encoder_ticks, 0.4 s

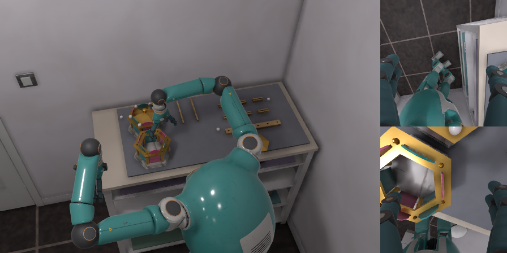R joints 117 54 -78 97 -75 93 -21, 486 -99 150, -1 -4 -100, 0 -100 4, 126, tips 0 -75 146, 12 74 147, -12 73 147. L joints 124 101 -69 115 -58 111 4, 355 340 287, 0 1 -100, 73 -69 -1, 126, tips 0 75 145, 12 -74 147, -12 -74 147. Torso joints 435. Base. Camera -521 710 1682, 46 -46 -76, -69 -72 1
3378,2658,1157,3148,1193,3104,1805,126,0,-75,146,12,74,147,-12,73,147,3459,3198,1260,3353,1383,3306,2096,126,0,75,145,12,-74,147,-12,-74,147,435,0,0,2048

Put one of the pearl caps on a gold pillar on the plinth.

3376,2727,1165,3190,1208,3116,1846,107,0,-62,146,12,61,147,-12,60,147,3459,3197,1260,3353,1383,3306,2097,126,0,75,145,12,-74,147,-12,-74,147,435,0,0,2048
